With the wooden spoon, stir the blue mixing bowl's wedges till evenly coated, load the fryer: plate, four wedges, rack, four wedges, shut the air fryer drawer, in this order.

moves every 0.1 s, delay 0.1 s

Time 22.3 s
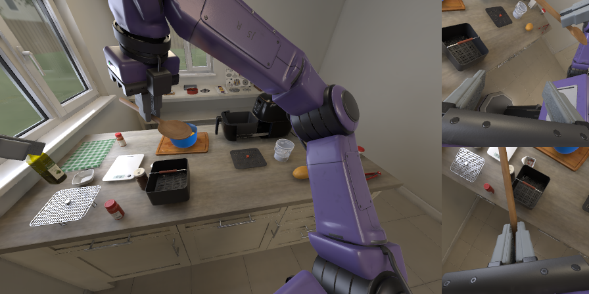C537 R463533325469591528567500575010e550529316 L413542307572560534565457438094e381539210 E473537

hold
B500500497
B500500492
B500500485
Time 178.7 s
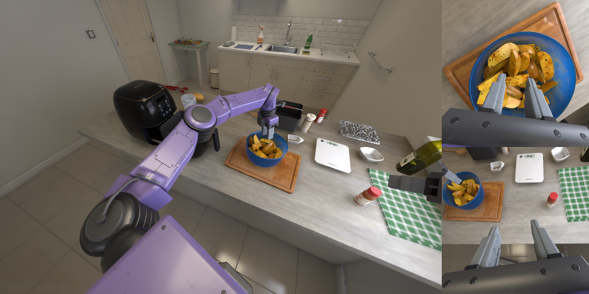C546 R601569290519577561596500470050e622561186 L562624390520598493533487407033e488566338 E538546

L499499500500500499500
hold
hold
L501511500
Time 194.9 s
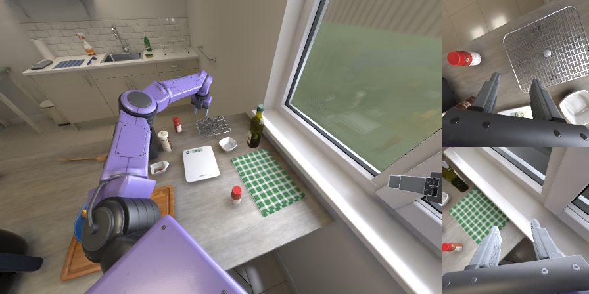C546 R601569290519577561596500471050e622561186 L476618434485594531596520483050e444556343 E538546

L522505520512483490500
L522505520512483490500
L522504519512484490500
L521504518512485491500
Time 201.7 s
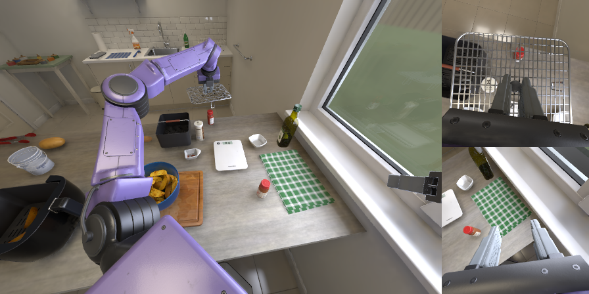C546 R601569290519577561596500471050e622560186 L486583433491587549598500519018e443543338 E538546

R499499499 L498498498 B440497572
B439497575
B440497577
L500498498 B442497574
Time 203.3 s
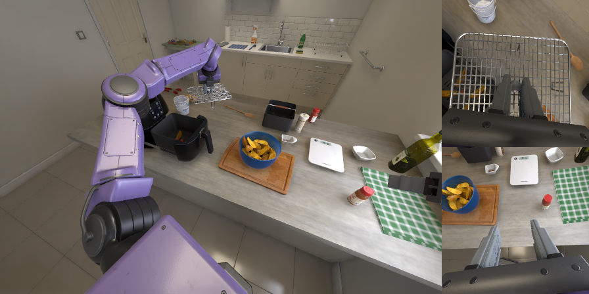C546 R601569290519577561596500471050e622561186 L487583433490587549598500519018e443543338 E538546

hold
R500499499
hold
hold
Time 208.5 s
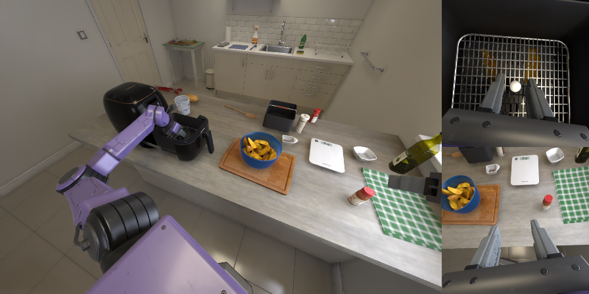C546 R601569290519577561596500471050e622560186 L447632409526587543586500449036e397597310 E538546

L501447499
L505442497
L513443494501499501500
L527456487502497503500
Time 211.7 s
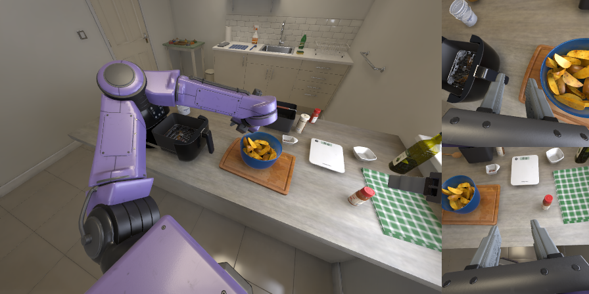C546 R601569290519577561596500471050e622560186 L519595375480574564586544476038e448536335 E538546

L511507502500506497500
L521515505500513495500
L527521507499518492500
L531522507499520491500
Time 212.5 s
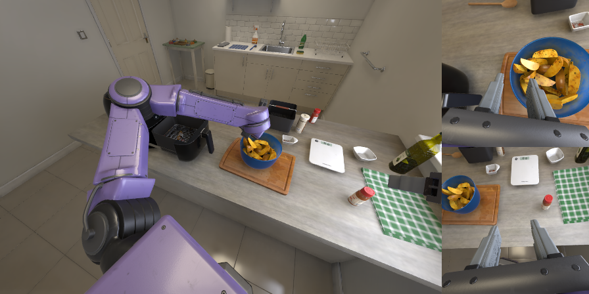C546 R601569290519577561596500471050e622560186 L536607378516576563577531443039e445548341 E538546

L533522505499521490500
L533522505499521490500
L533523504499522490500
L532522504499522490500
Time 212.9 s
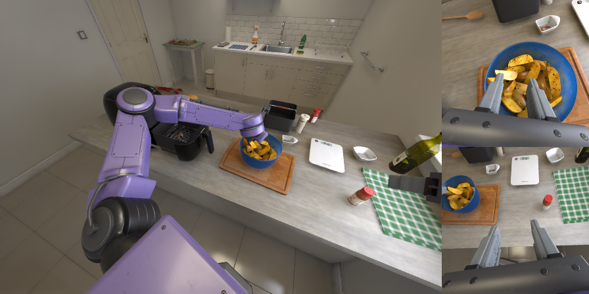C546 R601569290519577561596500471050e622560186 L549616380543573553560521423039e445555343 E538546

L530521503500520491500
L526517503500518492500
L517511502500512494500
L508505501
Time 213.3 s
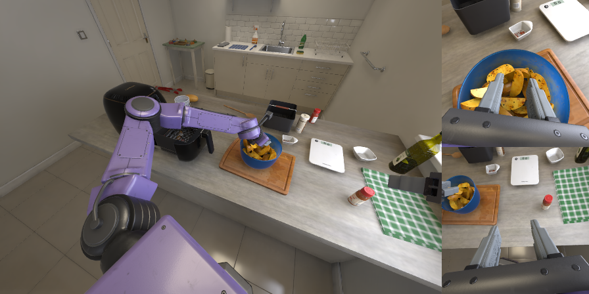C546 R601569290519577561596500471050e622560186 L557622381557569544547516413039e445562344 E538546

hold
hold
hold
L502513501
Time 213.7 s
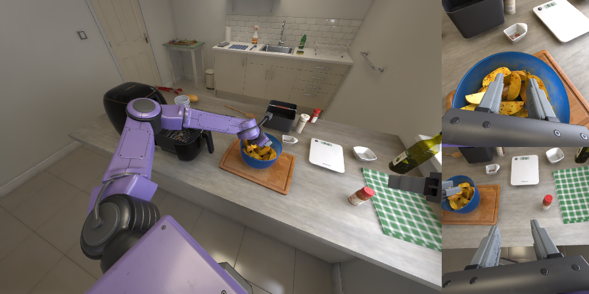C546 R601569290519577562596500471050e622560186 L558622381559568543546515412039e445562345 E538546

L504526503
L506538504
L507541505
L509537507
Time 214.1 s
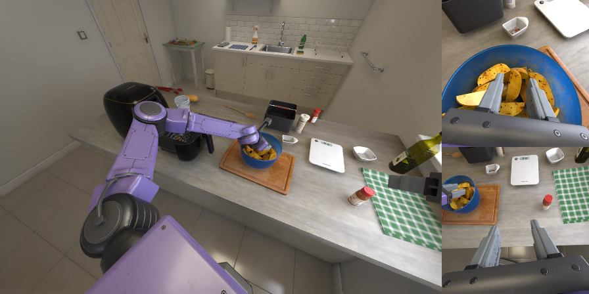C546 R601569290519577561596500471050e622560186 L560635382559569543546515412039e449567345 E538546

L511530508
L512521509
L511515508
L507509505
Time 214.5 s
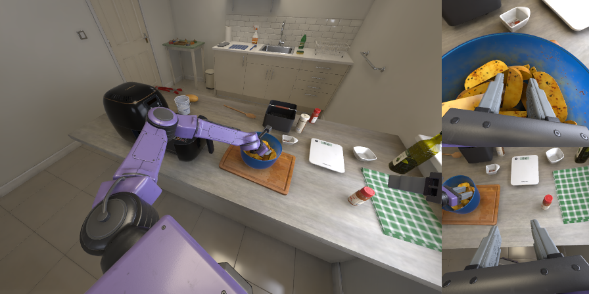C546 R601569290519577561596500471050e622560186 L564642385559569543546515412039e456571346 E538546

L503504502
hold
hold
hold
L500500500500500500497
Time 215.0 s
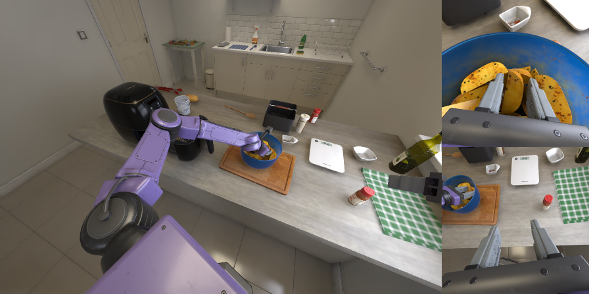C546 R601569290519577561596500471050e622560186 L564643386559568543546515412039e457572346 E538546

hold
L500500500500500500497
hold
L500500500500500500497
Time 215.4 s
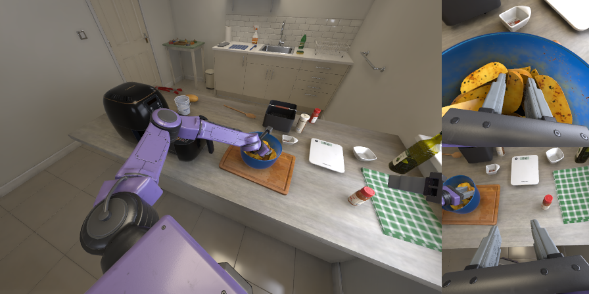C546 R601569290519577561596500471050e622560186 L564643386559568543546515412033e457572346 E538546

hold
L500499500500500500497
hold
L500499500500500500497
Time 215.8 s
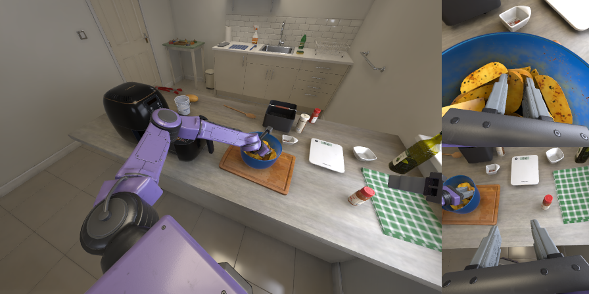C546 R601569290519577561596500471050e622560186 L564643386559568543546515412028e457572346 E538546

L500500500
hold
hold
L500498499
L499495499
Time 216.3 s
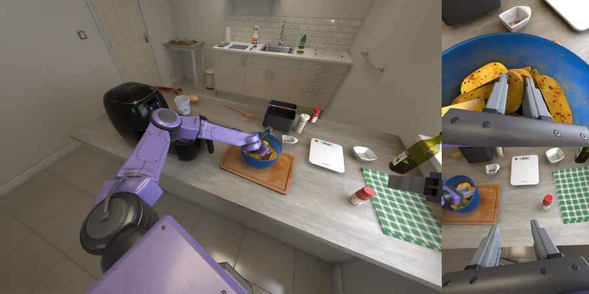C546 R601569290519577561596500471050e622560186 L565643386559569543546515412027e457572346 E538546

L496488497
L492480494
L490469493
L491456494
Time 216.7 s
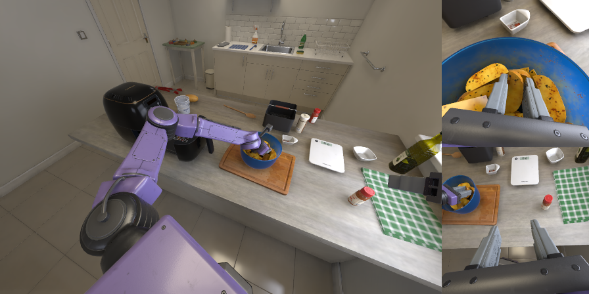C546 R601569290519577561596500471050e622560186 L562637384559568543546515412027e453568346 E538546

L493446495e482478496
L494440496
L491441496499498501500
L484444496499494502500
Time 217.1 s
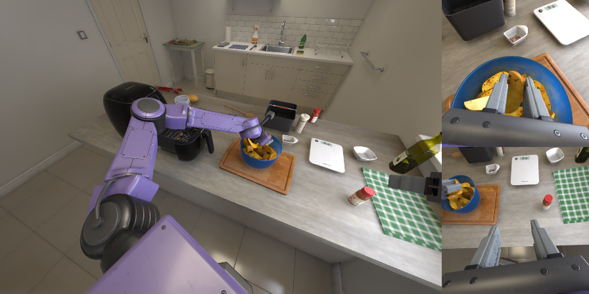C546 R601569290519577561596500471050e622560186 L560617383559568543546515413027e447560344 E538546

L475456496499489504500
L466472496499484505500
L460486496498480506500
L458493496498478506500
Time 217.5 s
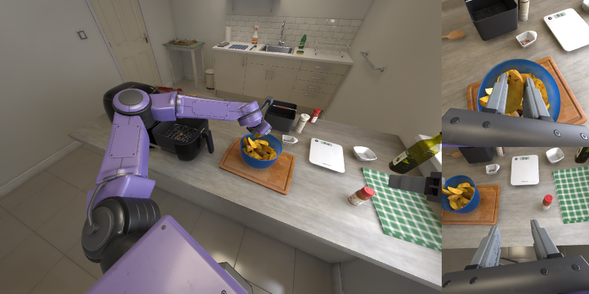C546 R601569290519577562596500471050e622560186 L549604381547572551559517421027e441553342 E538546

L458496496498477506500
L458496496498477506500
L457496496498477506500
L457496495498478506500
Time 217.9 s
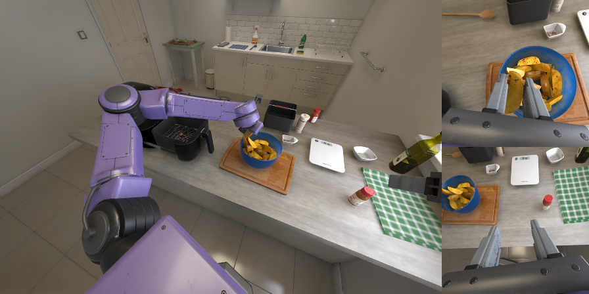C546 R601569290519577561596500471050e622560186 L534603380527576560577520440027e436550339 E538546

L457496495498478506500
L457496495498477507500
L459496494498478506500
L462496494498480506500
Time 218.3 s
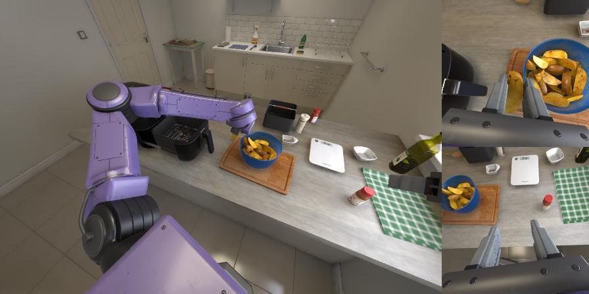C546 R601569290519577561596500471050e622560186 L519601378505578562589525462027e433546337 E538546

L471497495498484505500
L483498498
hold
hold
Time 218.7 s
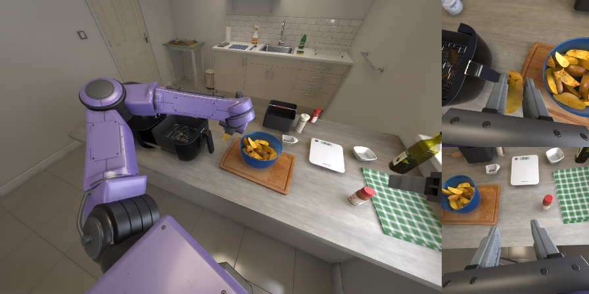C546 R601569290519577561596500471050e622560186 L511600377493579561592528474027e432545336 E538546

hold
hold
L490502508497500499500
L479504518493501499500
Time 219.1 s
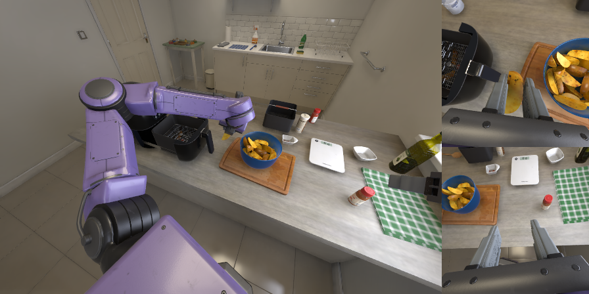C546 R601569290519577561596500471050e622560186 L511601378493580560592528473027e431545336 E538546

L465506529489501498500
L457507536486502497500
L452508539484502497500
L451508540484502497500
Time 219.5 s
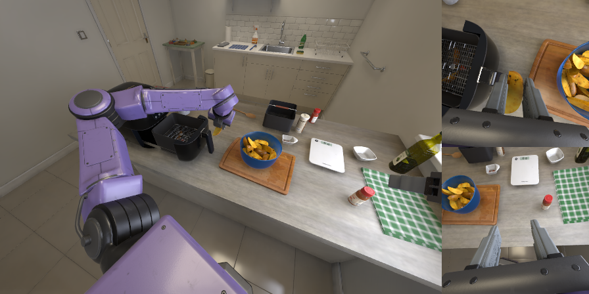C546 R601569290519577562596500471050e622560186 L495603391497590544592519467027e421553334 E538546

L451508540484501497500
L452507540484501497500
L452507541484502497500
L452508540484502497500
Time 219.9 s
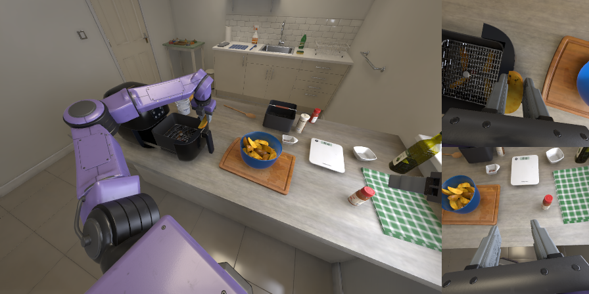C546 R601569290519577562596500471050e622560186 L480606404501596527592509463027e417557333 E538546

L455516537485502497500
L460526532487502498500
L474540522492501499500
L487550512
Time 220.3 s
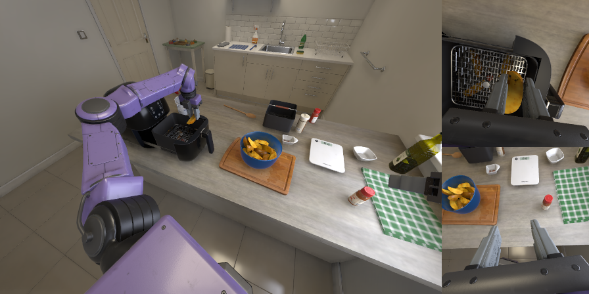C546 R601569290519577562596500471050e622560186 L466614416505599510592500460027e423557336 E538546

L496550504
L499543500500500500500
L500533499
L500525499
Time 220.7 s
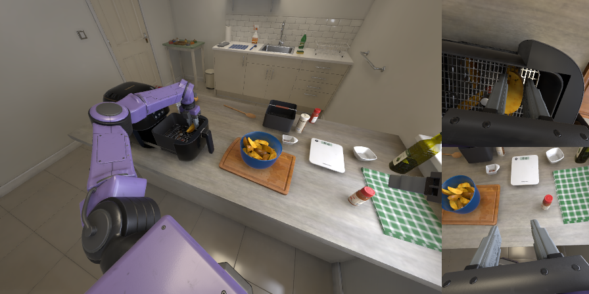C546 R601569290519577561596500471050e622560186 L465630417504599509592500460027e424562338 E538546

L500515500
hold
hold
hold
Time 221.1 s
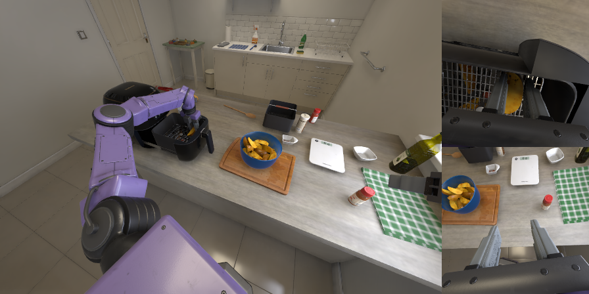C546 R601569290519577561596500471050e622560186 L465634417505599509592500460027e425563338 E538546

L500499499500500500514
hold
L500500500
hold
hold
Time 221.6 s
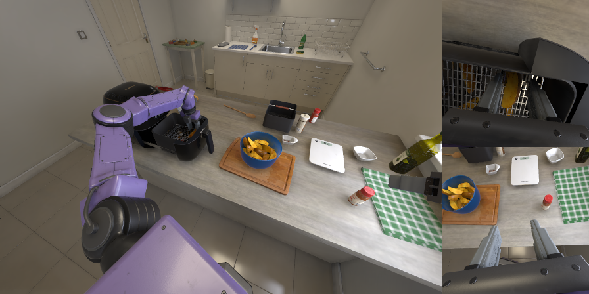C546 R601569290519577561596500471050e622560186 L465634417505599509592500460041e425563338 E538546

hold
L500497500
L500486500
L500471500
L500454499
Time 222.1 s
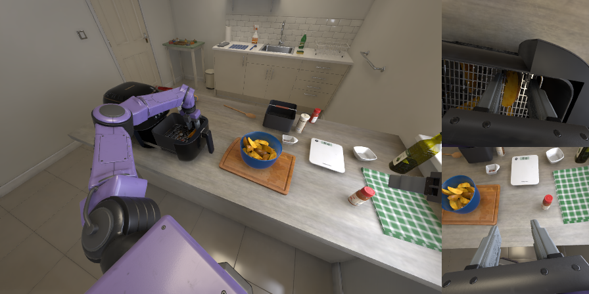C546 R601569290519577561596500471050e622560186 L465630417505599509592500460041e424562338 E538546

L502443498501500501497
L511442491504500502500
L523449483507500503500
L535463473511500505500e488494492
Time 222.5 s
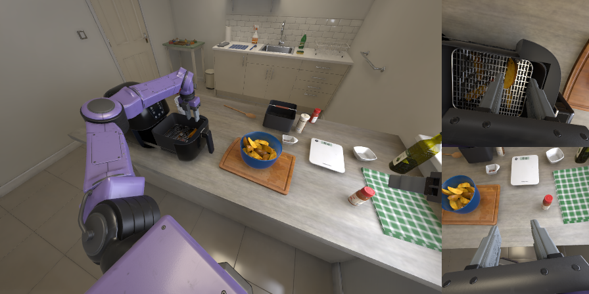C546 R601569290519577561596500471050e622560186 L469609413502599515592504460038e422556336 E538546

L544476467513499507500e491496493
L549485463515499507500e497493496
L550488462516499507497e504489499
L551488461516500507500
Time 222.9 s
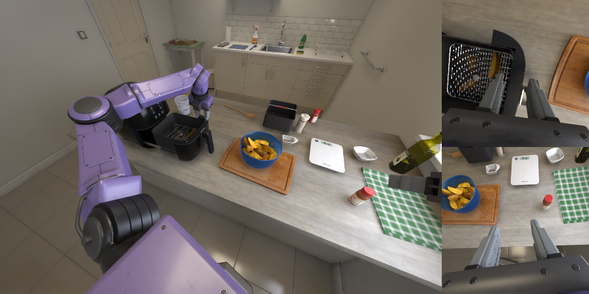C546 R601569290519577561596500471050e622560186 L484603402495595531591517463035e420554334 E538546

L551488461516500507500
L551487462515500507500
L550488462515499507500
L549488462515499507500
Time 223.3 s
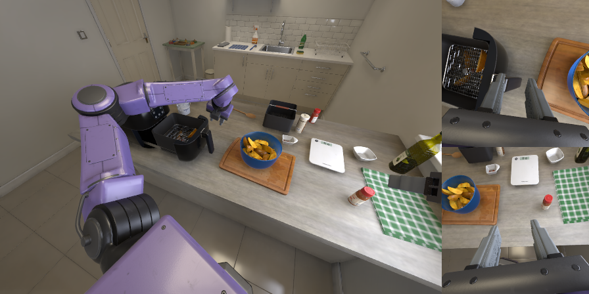C546 R601569290519577561596500470050e622560186 L502599388486586549589532468035e430546335 E538546

L548488463515500506500
L540489469512500505500
L531492476509500504500
L517496486505500502500
